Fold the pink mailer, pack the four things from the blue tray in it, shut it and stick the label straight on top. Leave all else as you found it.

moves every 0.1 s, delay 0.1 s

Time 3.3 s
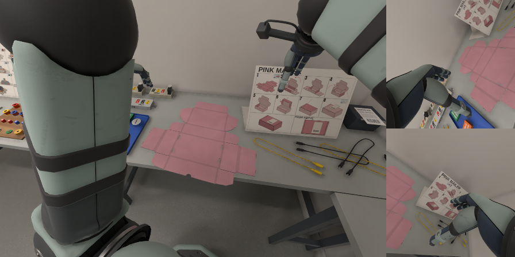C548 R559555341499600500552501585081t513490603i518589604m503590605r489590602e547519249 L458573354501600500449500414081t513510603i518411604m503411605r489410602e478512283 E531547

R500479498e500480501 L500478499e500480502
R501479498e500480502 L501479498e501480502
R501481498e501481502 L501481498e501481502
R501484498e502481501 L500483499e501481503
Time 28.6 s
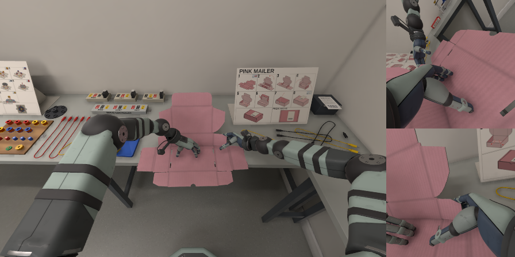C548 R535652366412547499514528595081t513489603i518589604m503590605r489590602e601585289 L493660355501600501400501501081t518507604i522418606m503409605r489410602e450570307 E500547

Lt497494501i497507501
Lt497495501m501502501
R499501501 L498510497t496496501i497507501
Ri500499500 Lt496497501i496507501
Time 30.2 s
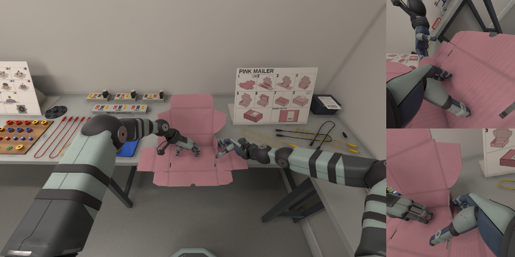C548 R526647353412547499513528595081t513489603i517591604m503590605r489590602e606582285 L493660355503600501400503501081t511509603i516420606m504411605r489410602e450571308 E500547

R474501514 Lt498500500
R482501514 Lt499500500i500501500
R491501509i500501500 Lm500502501
R500500500
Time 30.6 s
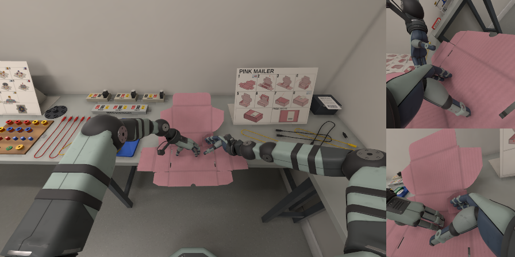C548 R515647358412547499513528595081t513489603i518587605m503589605r489590602e598583292 L493661355503600501400503501081t511509603i516419606m504410605r489410602e450571308 E500547

R512500490i500501500 Lm499502501
R523500484 Lt499500499
R530500486
R532500491501499499500 Lt500500499i500502501
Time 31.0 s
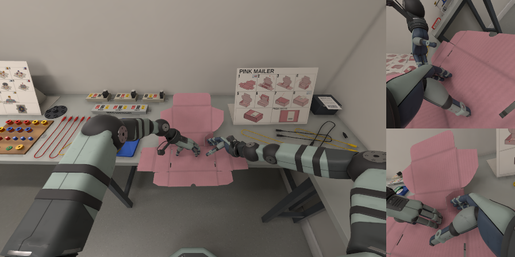C548 R520647355412547499513528595081t513489603i518589604m503589605r489590602e602582289 L493660355502600501400502501081t512509603i517419606m504410605r489410602e450571308 E500547

R529499496505497497500 Lt500499501m498502502
R526498497509495495500e515501483 Lt500498501i501503501
R521497496512494493500e512500486 Lt498497501
R517497495514494492500e509499489 Lt500497501i501502500
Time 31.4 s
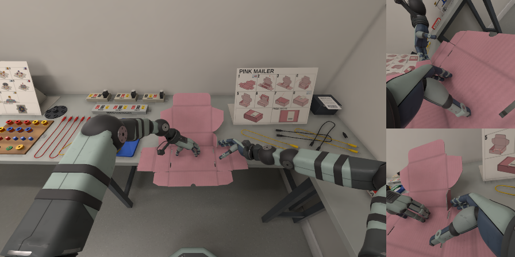C548 R533647352414550499510520597081t513489603i518589604m503589605r489590602e610581281 L493661355503600501400503501081t512509603i517420606m504410605r489410602e450571308 E500547

R515496494514493492500 Li501501500m498503501
R515497492514493492500 Lt501496501
R513498490514493493500
R510500488514493493500 Lt501496500m497503501
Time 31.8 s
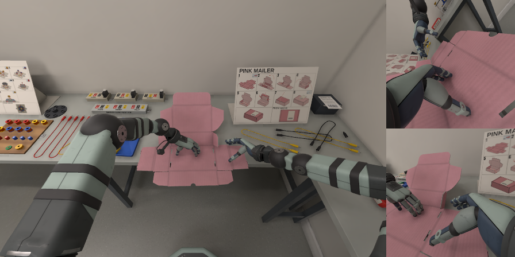C548 R541645349420560503502497600081t513489603i518589604m503589605r489590602e614580275 L493660355503600501400503501081t512509603i517420606m504410605r489410602e450570308 E500547

R507502485515493492500
R505504481514493492500
R501507477514493492500 Lt502496501
R498509475514493492500 Lt502497500m496504501
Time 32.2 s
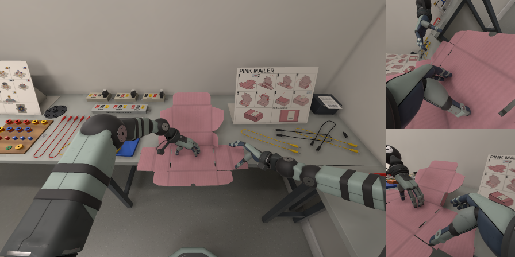C548 R545646342427568509490476596081t513489603i518589604m503589605r489590602e618581269 L493660355502600501400502501081t512508603i517419606m504409605r489410602e450570308 E500547

R496510474514493492500
R495511472514492492500 Lm496504501
R495512471514492492500 Li500501500
R496512471515493492500 Lm498505501
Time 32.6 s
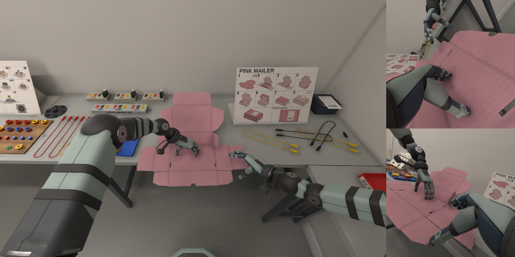C548 R544650331435574517475458587081t513489603i518589604m503589605r489590602e620583264 L493660355502600501400502501081t512508602i518419606m502410605r489410602e450570308 E500547

R495511471515493492500
R495511472514493492500 Lt502498501i499502501m499504501
R495512472514493492500 Lm500504501
R495512472514493493500 L498511497
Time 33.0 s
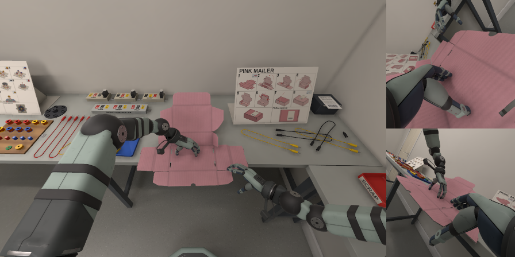C548 R542655318441576528461443572081t513489603i518589604m503589605r489590602e621587261 L493660355502600501400502501081t513508603i518419606m501410605r489410602e450570308 E500547

R494513471514492493500e498512498 L498513497i499499499m501504501
R490516473514493492500e496516501 L497516497i499498499
R479522480511494493500 Li499497498m501503501
R468528488507496495500 Li499497499m502503501
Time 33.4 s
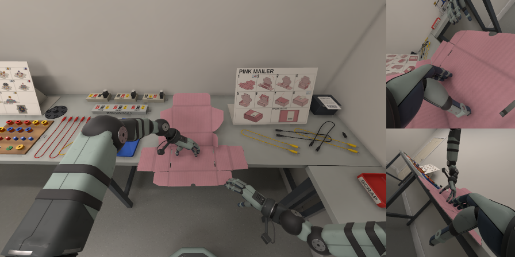C547 R540662307447575539447434554081t513489603i518589604m503590605r489590602e620594261 L493661356502600502400502501081t513508603i518419606m502411605r489410602e450572309 E500547

R462530497504498498500
R463528502 Lt502497500i500499500
R477516502 Li500501500m501503502
R493504501 Lt500497500i500502500
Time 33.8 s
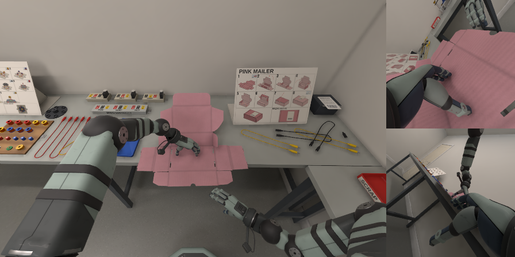C548 R525674304448574542443433547081t513489603i518589604m503589605r489590602e609609272 L493661356501600502400501501081t514508603i517416605m504411604r489410602e450571308 E500547

Li500503501
Li500503501m500504503
Li500504501
Lt499497501i500504501
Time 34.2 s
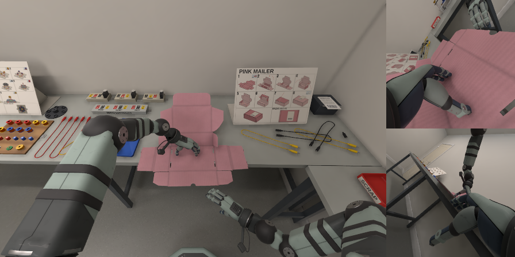C548 R523675304448574543443433547081t513489603i518589604m503589605r489590602e607611273 L493661356502600502400502501081t514508603i517417605m504410605r489410602e450571308 E500547

R500501501 Li500504501
hold
Lt499497501
Lt498497501
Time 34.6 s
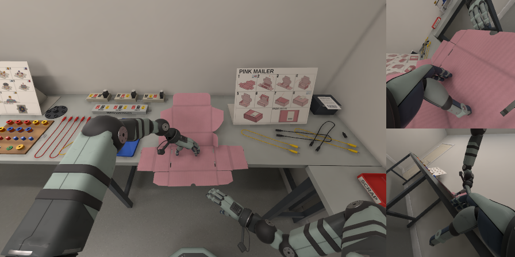C548 R523676304448574542443433547081t513489603i518589604m503589605r489590602e607611273 L493660356502600502400502501081t514509603i517420606m504411606r489410602e450571309 E500547

Lm500503502
hold
Li501502500
Lm500503501
R499499502 Lt498497500i501501500
R493493509 Lt497497500m500502501
R486485516
R486478519
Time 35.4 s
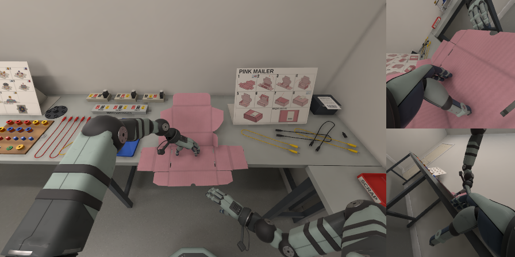C547 R522674306448574542443433547081t513489603i518589604m503589605r489590602e607610274 L493660356502600502400502500081t514508603i517420606m503410605r489410602e450571309 E500547

R490475519 L497516495498501502500i500502501
R493473522r497507498 Li501503501
R495474525r497510498e505481505
R497481531r496511498 Li502504501
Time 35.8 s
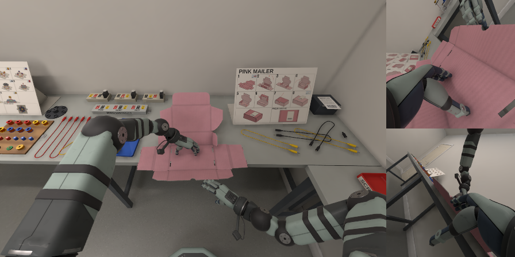C547 R518664313448574543443432546081t513489603i518589604m503589605r493583603e607604278 L492660357502600502400502500081t511508603i516419606m501410605r489410602e450572309 E500547

R498489533r496508498 Lt500497501
R499496532r495506498 Lt501497501i502503501m503503502
R499502529 Li502502500m503503501
R500506526r495504498 Li502501500
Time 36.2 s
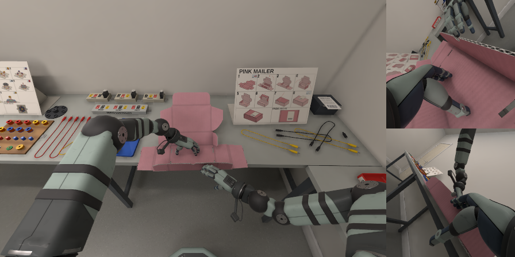C548 R517659325448574542442433546081t513489603i518589604m503590605r492591602e607598281 L493660356502600502400502500080t512508603i517420607m502410605r489410602e450571308 E500547

R500508522r495504498 Li502500500m503503501
R500505515r495502499 Li502500500
R500502507 Li502500500m504503501
Rr496499501 Lt501498501
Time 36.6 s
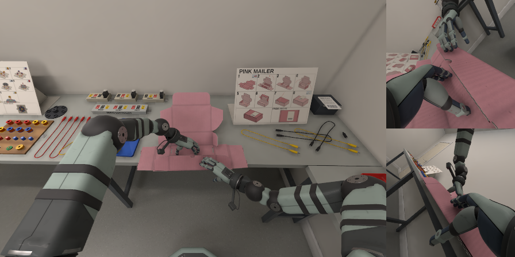C548 R517661333448574542442433546081t513489603i518589604m503590605r489594600e604599284 L493660356502600502400502500080t512508603i517419606m503410605r489410602e450571308 E500547

R501501502r496499501 Lt501498500
Rr496498501
hold
Rr497497501
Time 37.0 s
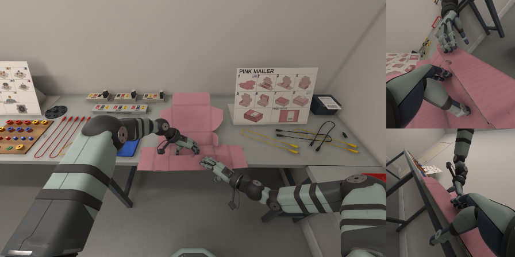C548 R517661333448574542442433546081t513490603i518589604m503590605r489593601e604599284 L493660356502600502400502500081t512508603i518419606m505410605r489410602e450571308 E500547

Rr497497501 Lm501503501
Rr497496501 Lt502498501i501501500
Lm500503501
Rr498496501
R501501499r498496502 Lt503497501
R500497486r498495502 Li500502501m499503502
R500494470
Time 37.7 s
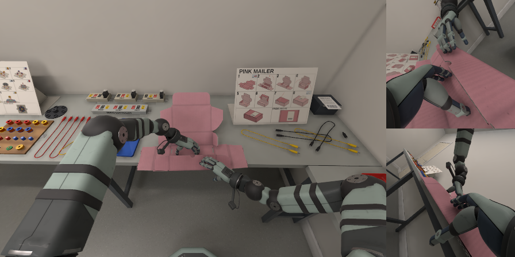C548 R517661333448574542442433546081t513489603i518589604m503590605r488592601e604599284 L493660356502600502400502501081t512508603i518419606m505410605r489410602e450571308 E500547

R500500462r500495501e511506485
R500508461e508512485 Lt504498500i500503500
R500507475r502501499 Li501502500m499503501
Rr502503499
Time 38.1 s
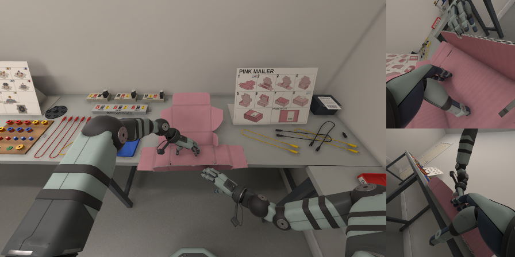C548 R517661318448574542443433547081t513490603i518589604m503590605r487587603e608601278 L493661356502600502400502501081t512508603i517419606m504411605r489410602e450572308 E500547

R499501500 Li501501500
Rr501502500 Lt505497501i501502500
Lm498503502
hold
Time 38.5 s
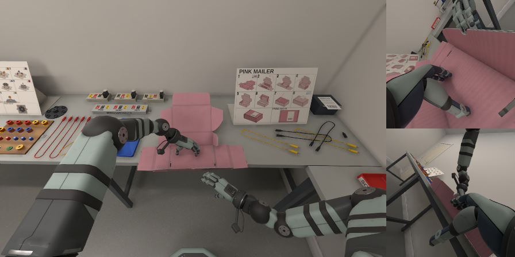C548 R517662316448574542443433547081t513489603i518589604m503590605r489590602e608602277 L493661356502600502400502502081t512508603i517419606m504411605r489410602e450572308 E500547

Lt505497501i500503501
Lt506497501i500503501
Li500504501m498502501
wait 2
Lt507497501
Li500504501
hold
Lm498501502
Lt507498501
R500500500 Lm499501501
R512494500496498496500 L495504494498497502500m499500501
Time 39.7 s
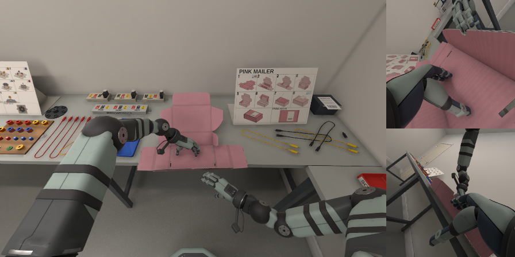C548 R517662316448574542443433547081t513489603i518589604m503590605r490590602e608602278 L493661356503600502400503502080t512509603i517420606m503411606r489410602e450572308 E500547

R528485500491495491500 L492488493498493503500t508498500
R537479499488494489500 L494476491498489504500t504499500i501502501
R539478496488494488500 L498471488498487505500t497502500i501494499m501500499
R536481496488493488500 L499478485498485506500t494504500i500490498
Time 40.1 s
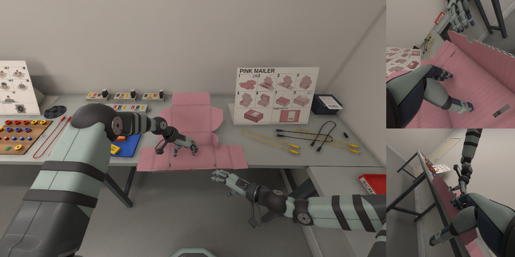C548 R530656314456585528432448551081t513489603i518589604m503590605r490590602e617587269 L491654352498600499401498490078t519507603i518422607m502411606r489410602e451561305 E500547

R533485500487493488500 L501487485498484507500i500490497
R528491504487493487500e504480490 L501493487497483507500t497501500
R524495506488493487500 L501494488496483507500
R521497507489493487500 L501494488496484507500t499500500
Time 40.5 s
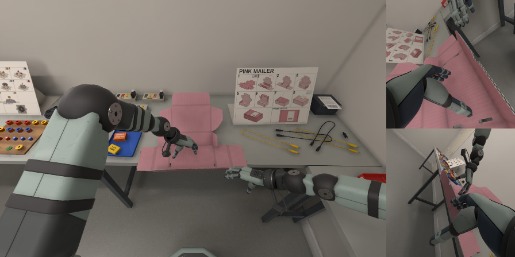C548 R545650314471595507419471551081t513489603i518589604m503590605r490590602e622574259 L491648346489599493407487465081t514511603i518411604m503411605r489410602e456547300 E500547

R519498506489492487500 L502494487497484507500
R513499504492494491500 L502494487497483507500e509487490
R505499501497498496500 L502495488497483506500e504490493
L502497489497483505500e505492494
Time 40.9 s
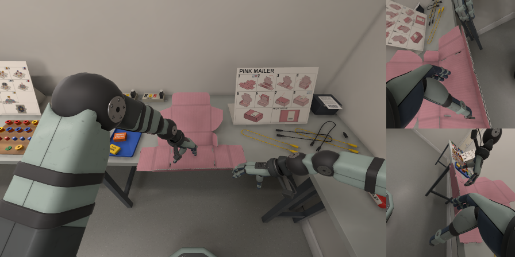C548 R552650316485599491412491546081t513489603i518589604m503590605r490590602e619567264 L492646341482597484421476444081t513511603i518411604m503410605r489410602e462540295 E500547

L503498489498483504500e503495496
L504499491498482503500e502498498
L503501492498482503500e502500499
L503503493498482502500e499502502
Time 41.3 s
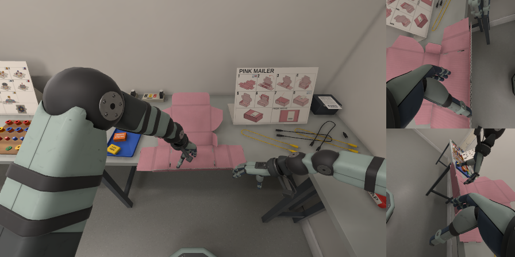C548 R552650316486599492412491546081t513489603i518589604m503590605r490590602e619567265 L493645337482595476440470426081t513511603i518411604m503410605r489410602e463536293 E500547

L503503494499482501500e501503502
L503504494499482501500e505504501
L504505494499482501500
L504508494499481501500e506508504
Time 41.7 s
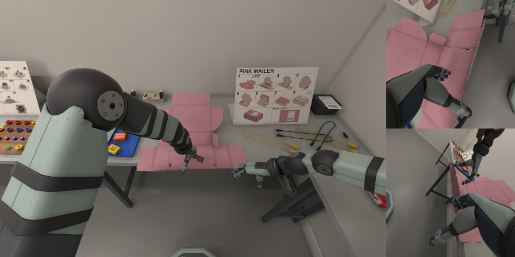C548 R552650316486599492412491546081t513489603i518589604m503590605r490590602e619566265 L495647334487594469464467413081t513511603i518411604m503410605r489410602e464537293 E500547

L504511495499482500500e501512508
L502516499500488500500e501517510
L500522502500495500500
L498521500500501500500
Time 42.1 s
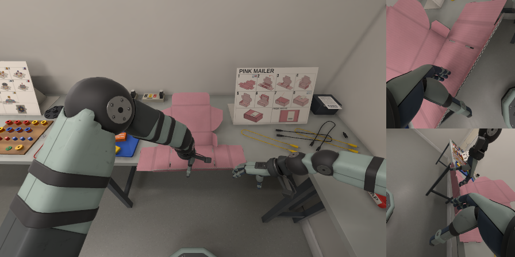C548 R552650316486599492412491546081t513489603i518589604m503590605r490590602e619567265 L497653333494594466484466407081t513511603i518411604m503410605r489410602e465541295 E500547

L496516497500507500500
L493513494499512500500
L490512495498516500500m501496501
L489512496497519501500m501496501
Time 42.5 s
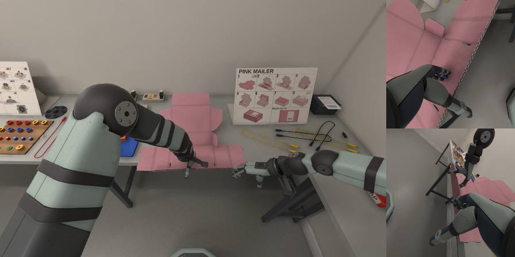C548 R552650317486599492412491546081t513489603i518589604m503590605r490590602e619567266 L496657335491595470473469409081t513511603i518411604m503413604r489410602e465545298 E500547

L488513496496520501500m501495502
L490512495495514501500t499499500m500494502
Lm500493502
Lt499499500m499492502
